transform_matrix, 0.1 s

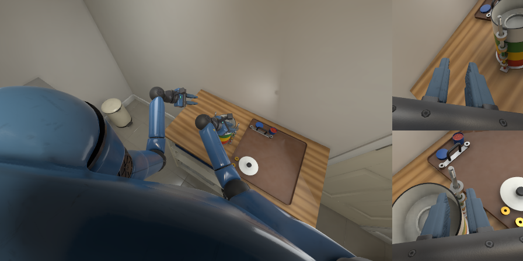R 547 14 1082, 52 -59 -62, -74 -68 2, 26. L 603 265 1139, 60 -63 -50, -78 -32 -53, 26. Base. Camera 91 28 1754, 46 21 -86, 41 -91 0
right matrix: 0.428 -0.737 0.524 0.547 -0.447 -0.676 -0.585 0.014 0.785 0.016 -0.619 1.082; gripper: 0.026
left matrix: -0.171 -0.784 0.597 0.603 -0.709 -0.323 -0.627 0.265 0.685 -0.530 -0.500 1.139; gripper: 0.026
base: 0.000 0.000 0.000

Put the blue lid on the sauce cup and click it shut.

right matrix: 0.443 -0.721 0.532 0.561 -0.443 -0.692 -0.570 -0.003 0.779 0.017 -0.626 1.117; gripper: 0.064
left matrix: -0.171 -0.784 0.597 0.603 -0.709 -0.323 -0.627 0.265 0.684 -0.530 -0.500 1.139
